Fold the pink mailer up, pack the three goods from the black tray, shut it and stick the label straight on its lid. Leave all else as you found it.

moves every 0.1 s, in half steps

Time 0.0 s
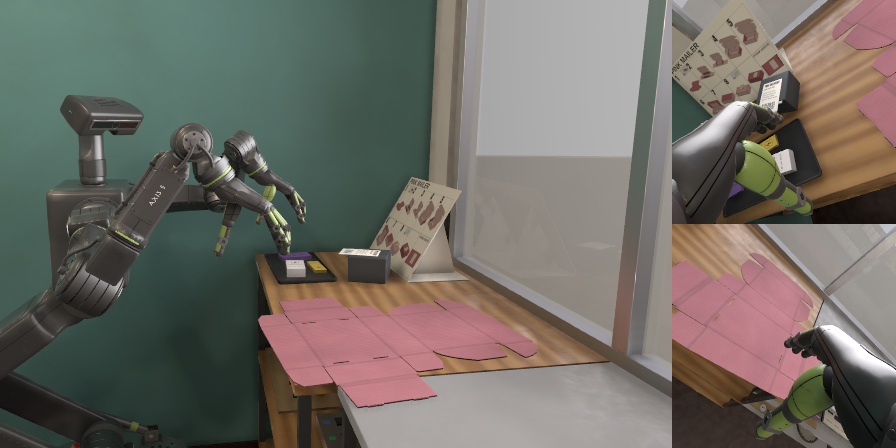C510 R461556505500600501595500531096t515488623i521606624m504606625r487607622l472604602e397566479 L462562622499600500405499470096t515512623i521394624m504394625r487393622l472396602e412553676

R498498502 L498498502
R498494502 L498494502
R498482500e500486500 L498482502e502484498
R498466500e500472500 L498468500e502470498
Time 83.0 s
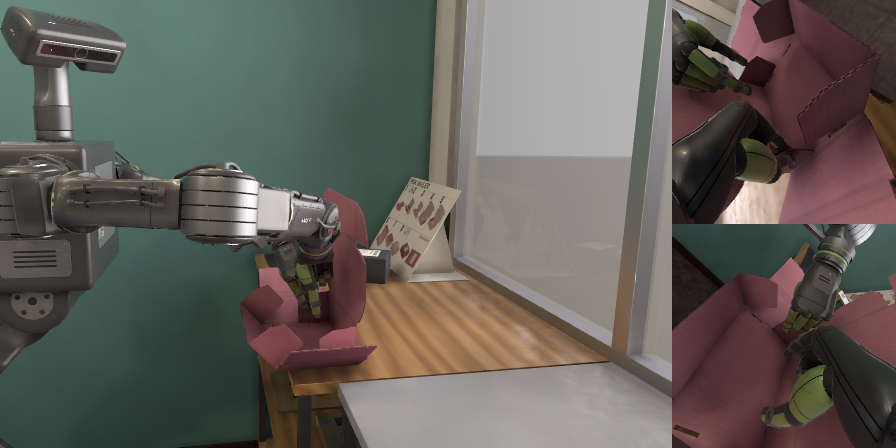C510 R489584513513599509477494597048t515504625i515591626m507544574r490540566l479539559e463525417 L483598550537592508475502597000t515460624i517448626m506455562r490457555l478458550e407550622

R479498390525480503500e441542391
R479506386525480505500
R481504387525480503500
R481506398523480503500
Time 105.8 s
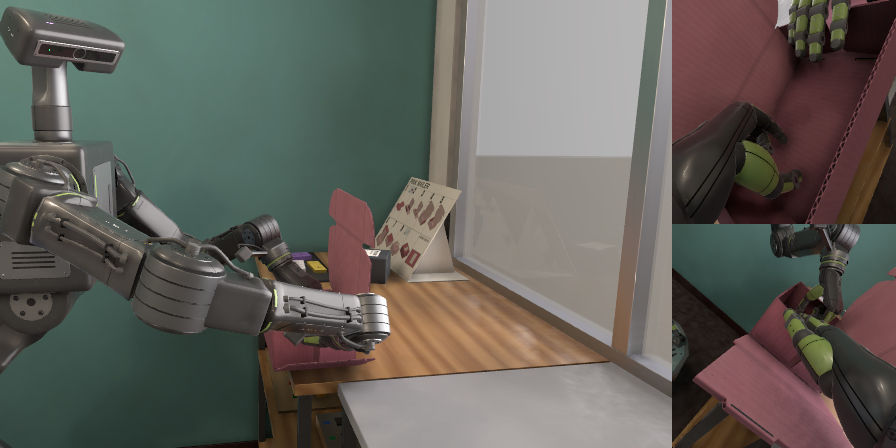C510 R494605483487594532464466587030t555604574i527644597m504653602r482645597l460620588e455546406 L482605534500600500408501539024t515481624i515427625m506457574r490460566l478461559e409584594

R508432467i500501498l500502498e493462475
R510422450l499503497e488458469
R508438457i500502497e489468475 L496516503t500497500
R504472481e495488491
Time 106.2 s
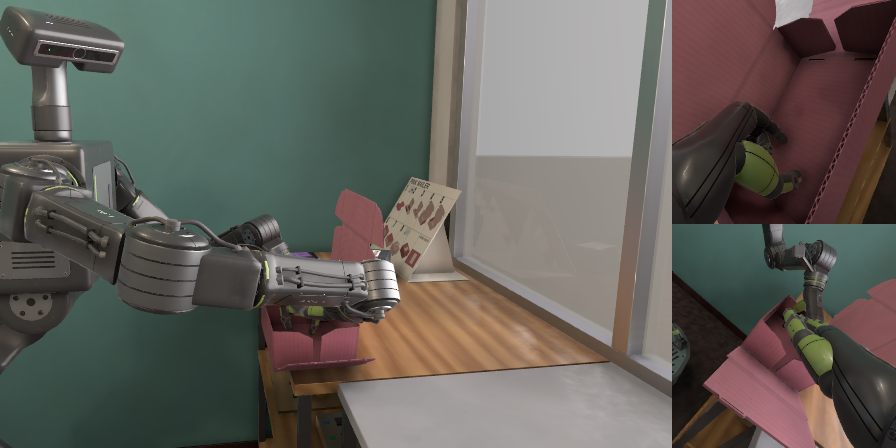C510 R495589474488594532464466587029t555604574i527642599m504653602r482645597l460623586e453538400 L482605534501600500408501539024t515481624i515427625m506457574r490460566l478461559e409584594

hold
Lt500496500
hold
hold
Li500500501
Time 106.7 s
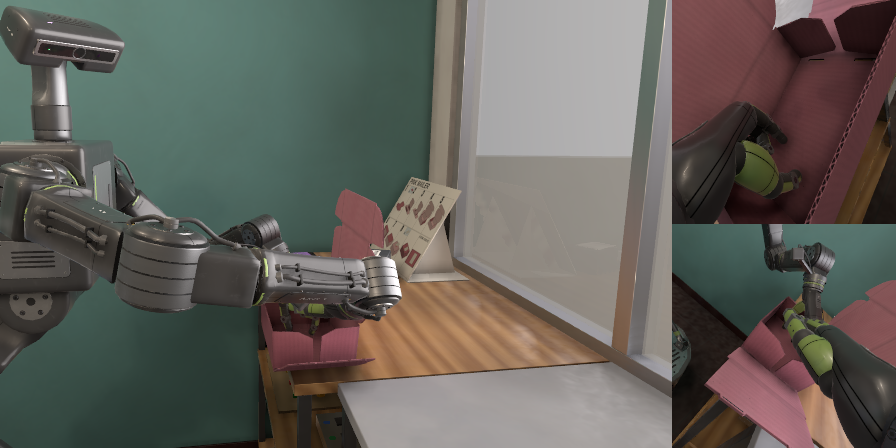C510 R496589474487594532464466587028t555604574i526641600m504653602r482645597l460623586e453538401 L482605534500600500408500539023t515480624i515427625m506457574r490460566l478461559e409584594

R503498504
Li501499500
Lt501495500
hold
Lt500495500
Rt501500500i500502497
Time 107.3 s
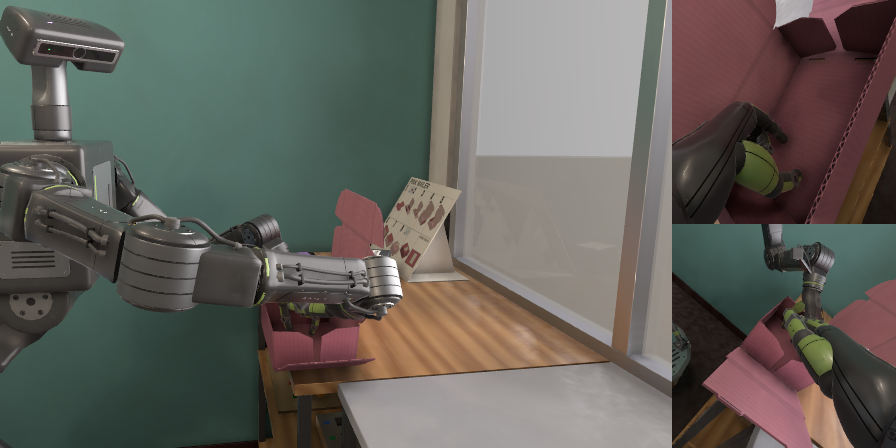C510 R496589474487594532464466587028t555604574i526641600m504653602r482645597l460623586e453538401 L482605534500600500408500539023t515480625i515427625m506457574r490460566l478461559e409583594

Rt513490506i498497503m500490509r500498503
Rt523465523i494485513m499448524r501477517l501490509
Rt512435540i491473519m500405505r504425518l507453519
Rt475413545i491471517m502406465r507401482l516423497 Li499500501
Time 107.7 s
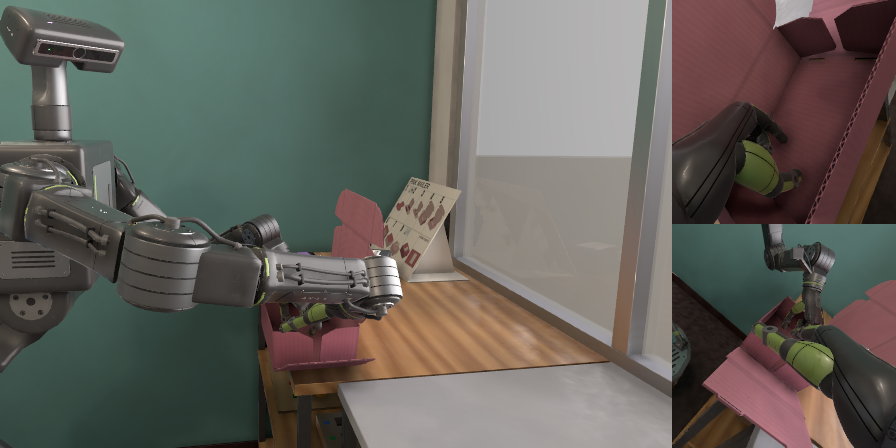C510 R496589474487594532464466587024t577574594i520624615m503600625r483616617l462608598e453538401 L482605534500600500408500539023t515480625i515427625m506457574r490460566l478461559e409583594

Rt445417530m503443453r507424453l516431468
Rt449449512i498493503r504468455l519465459
Rt471471498l509494476
Rt488487497m500500495r500499493l501500491 Lt501494499i500499500
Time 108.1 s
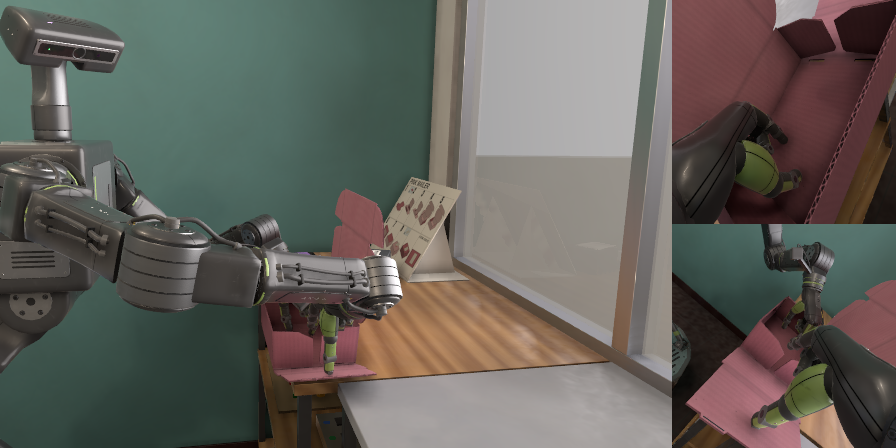C510 R496589474487594532464466587065t523495625i515606624m506544578r490540571l479539565e453538401 L482605534501600500408501539023t515480625i515427626m506457574r490460566l478461559e409584594

Rt492493498m500500496r500500495l501500496
Rl500500497e496512499
Rt497500500l500500498e494526499
Re494532501 Li500500499
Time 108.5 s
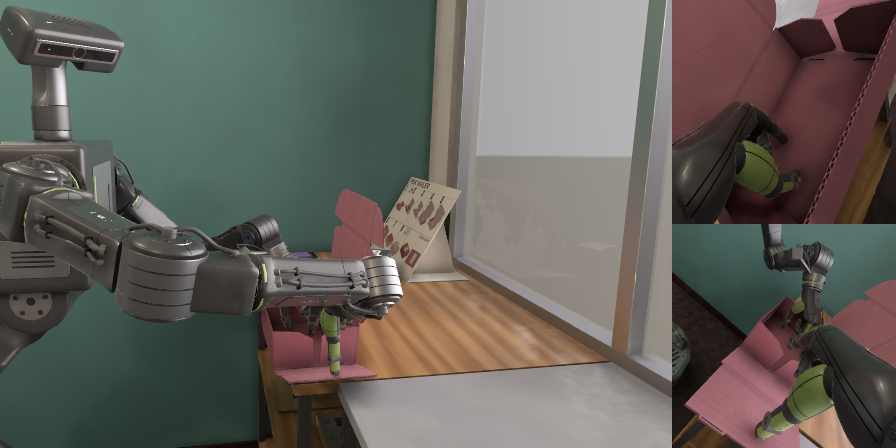C510 R496589474487594532464466587072t515488623i515606624m506544575r490540566l479539560e452541401 L482605534501600500408501539023t515480624i515427626m506457574r490460566l478461559e409584594

Re492538503
Re493538505
Re493538507
Re493538509 Li500499500
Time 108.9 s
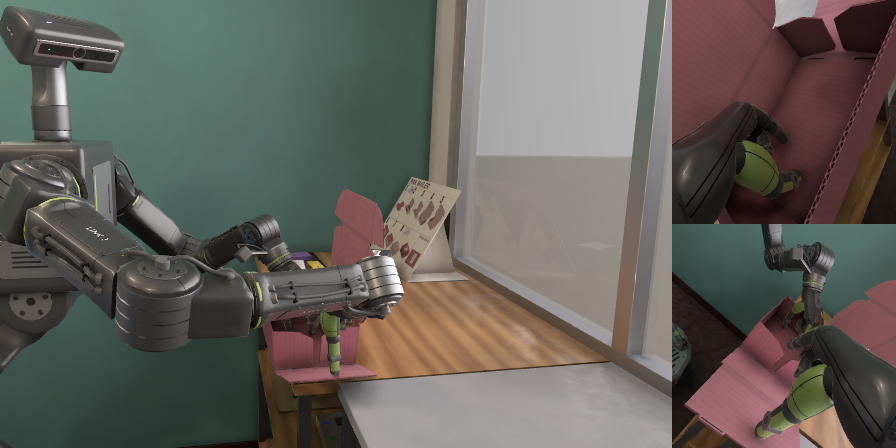C510 R496589474487594532464466587072t515488623i515606624m506544574r490540566l479539560e451549402 L482605534500600500408500539023t515480624i515427625m506457574r490460566l478461559e409584594

Re493538511 Li500503500
Re494538513 Lt501491499i501507500m500500497r500500498l501500498
Re494538515 Lt501487498i501511499r500500497
R501498504e495540521 Lt501488498i501509498m500500497l501499497
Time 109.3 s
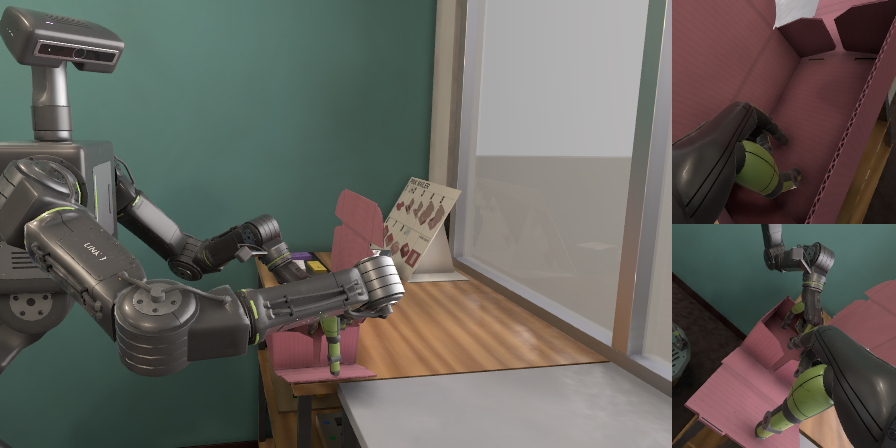C510 R496589474487594532464466587071t515488623i515606624m506544574r490540566l479539560e449557405 L482605534500600500408500539018t515478624i516433625m506457571r490460564l479461558e409584594

Re493538521 Lt501492499i501506499m500500497r500500497
Re493538523 Lt500501500i499493501m500500499r500500499l500500499
R500500502500502500500t500502501i500498501e493540525 Lt500503501i499491502m500500502r500500502l500500502
R500484482506520501500t500511501i500489501e470532488 Lm500500502r500499503l500500502
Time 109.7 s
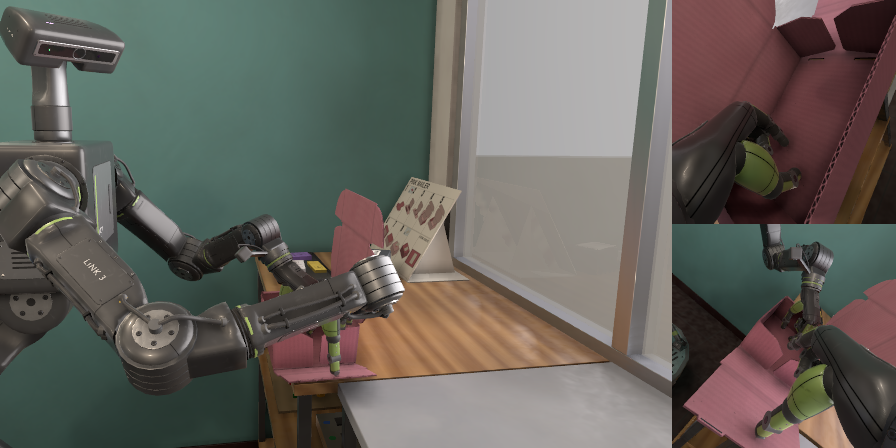C510 R496589474488594532464466587071t515488623i515605624m506544574r490540566l479539560e448566410 L482605534500600500408500539019t515478624i516432624m506457570r490460563l479460557e410584594

R496462456514544500500t500511501e438522442 Li499493501m500500502r500500503l500500502
R496450438518558500500t500513500i500487500e417512418 Lt500502501i499494501m500500502r500500502l500500501
R494450436520562499500t500511500i500487500 Li499494501m500500502l500501501
R494452438518564500500t500513500i500487500 Lm500500502
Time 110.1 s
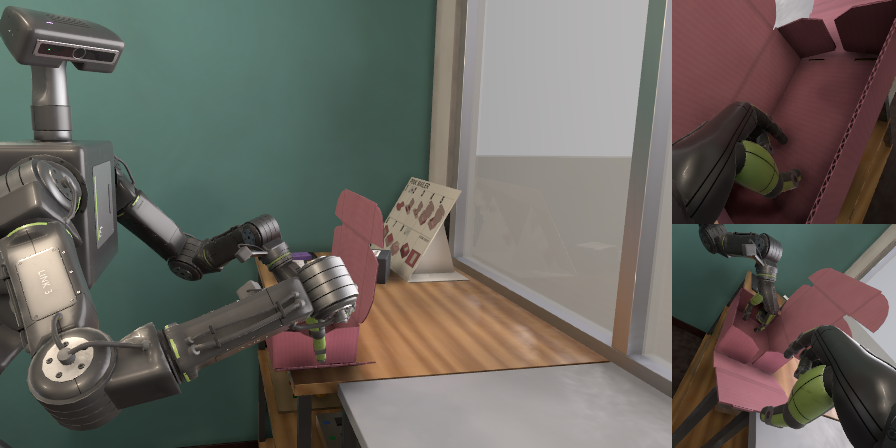C510 R495578461506588546505453588045t515505624i515586625m506544574r490540566l479539560e431569395 L482605533501600500408500539022t515479625i515428625m506457573r490460566l479461559e410584594

R496456442518562500500t500508500m500500499
R497482446514560498500t500502500i500498500m499500500 Li499496500
R497520450508560501500t500507500i500493500m500500499
R499562462503550504500t501520497i502479497m500500497r500500498l500500498
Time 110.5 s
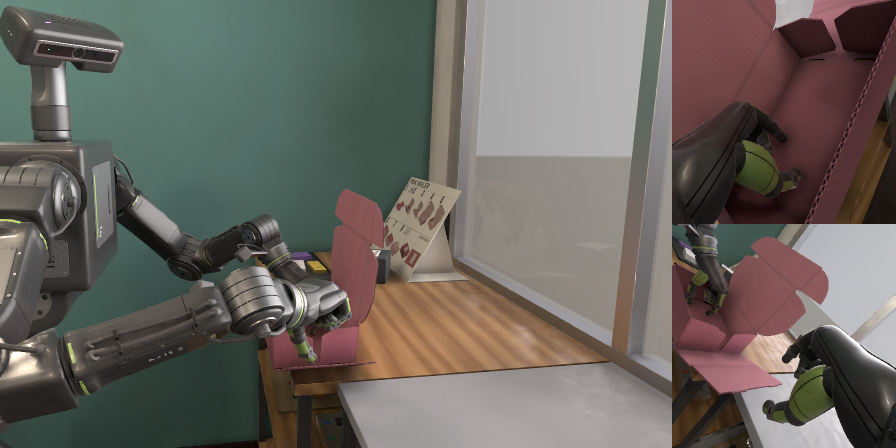C510 R495578449527584546543447573032t515514624i515578625m506544574r490540566l479539560e409565382 L482605534501600500408501539023t515479624i515425625m506457574r490460566l479461559e409584594

R501598478495536505500t499500500i500499500m501500500r500501500l501500500
R501582492492520503500t499496500i499507500m500500501
R500536498496508503500t499490501r500500501l500500501 Li500500501
Li500501500
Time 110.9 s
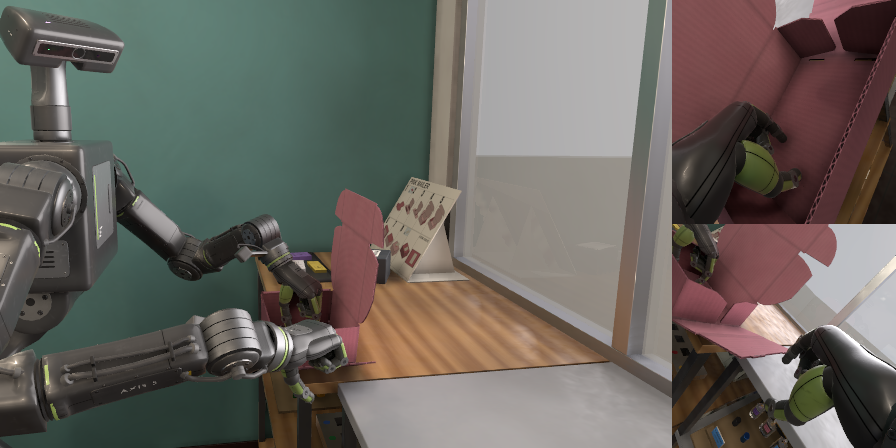C510 R496591446531586540554450568033t515514624i515580625m506544574r490540566l479539560e401569382 L482605534501600500408501539023t515479625i515425626m506457574r490460566l479461559e409584594

hold
R501500504i500500501
R499518508502498498500 Lt501503500i501501500
R498542516507496495500
R495538535511488492500 Li501502500
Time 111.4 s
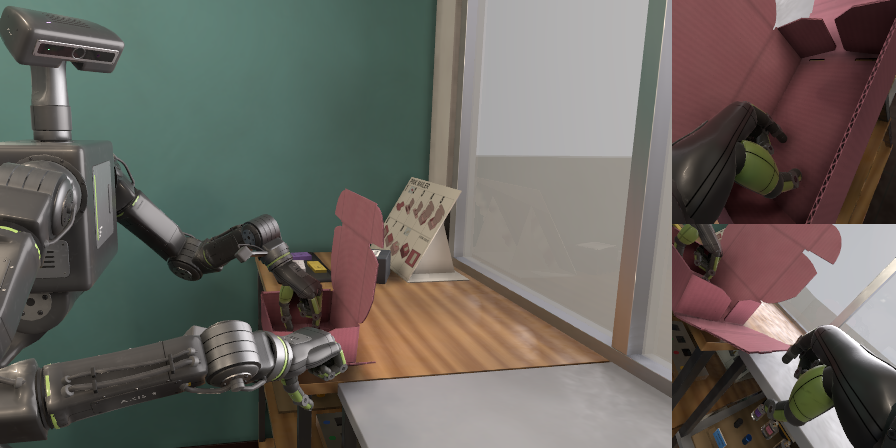C510 R496594447532586541552448568034t515513624i515580626m506544574r490540566l479539560e400573385 L482605534501600500408501539023t515479624i515425626m506457574r490460566l479461559e409584594

R489514554513480490500 Li500502500
R486494564515478492500
R485490567515476492500 Li500502500
R488486560515474492500
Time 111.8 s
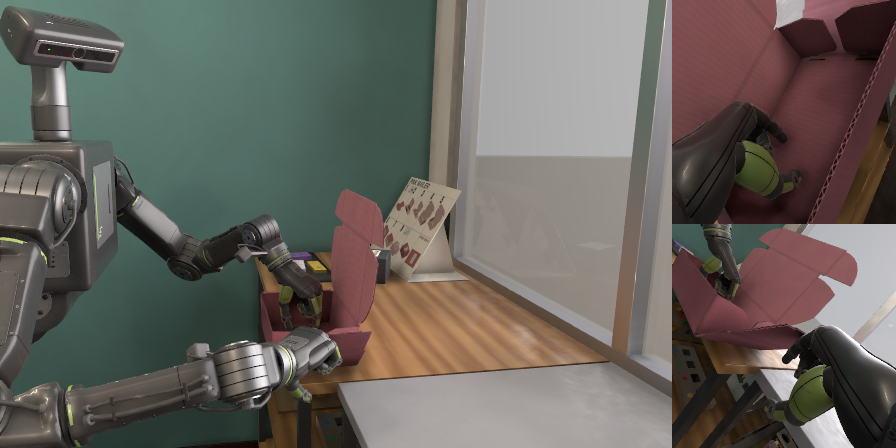C510 R493596461530577556537437568034t515513624i515580626m506544574r490540566l479539560e402583393 L483605534501600500408501539024t515480624i515426626m506457574r490460566l479461559e409584594

R491482554517472494500 Li500503500
R494478547517468494500 Lt500501501
R496476543518468496500
R495474541514468496500
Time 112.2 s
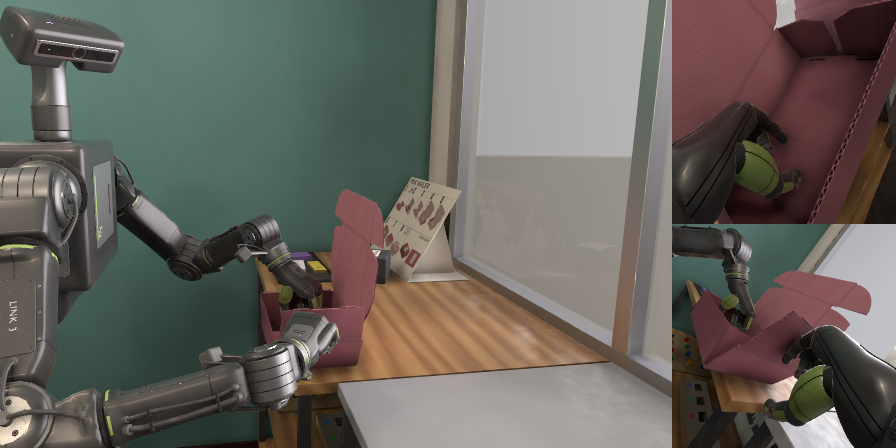C510 R491592471520569570520427566034t515513624i515580626m506544574r490540566l479539560e410588401 L483605534501600500408501539024t515480624i515426626m506457574r490460566l479461559e409584594

R496474543508466499500 Li500503499
R496476543504466499500i500501499
R496480543502468500500
R495484541500470500500 Li500499500
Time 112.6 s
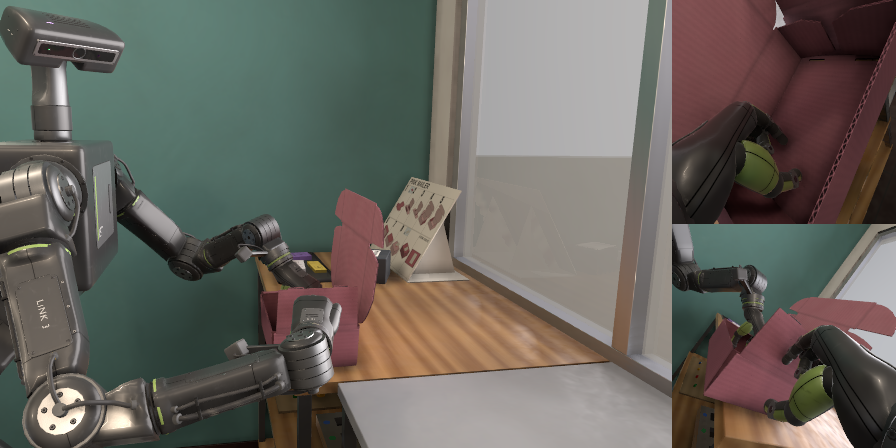C510 R490587481501564577500423564033t515513624i515578625m506544574r490540566l479539560e423587408 L482605534500600500408500539021t515479624i515429625m506457574r490460566l479461559e410584594

R495488539500472500500i500503500
R495494537500474500500i501503500e544488527
R495498535498480500500
R494500533498488500500i501504501
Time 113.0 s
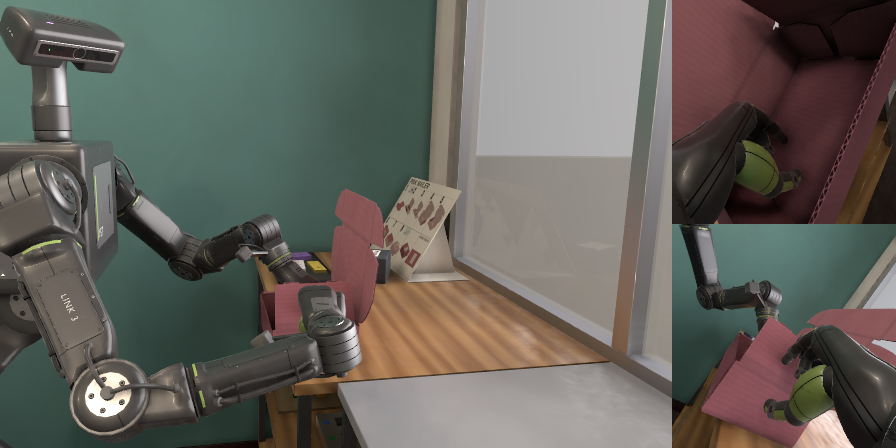C510 R489585487487564576489423563033t515513624i515578624m506544574r490540566l479539560e433585414 L483605534500600500408500539022t515480625i515428625m506457574r490460566l479461559e410584594

R492502533498494500500i500505501
R492504529490498497500i500505501
R493506527479500495500
R495504523471500494500
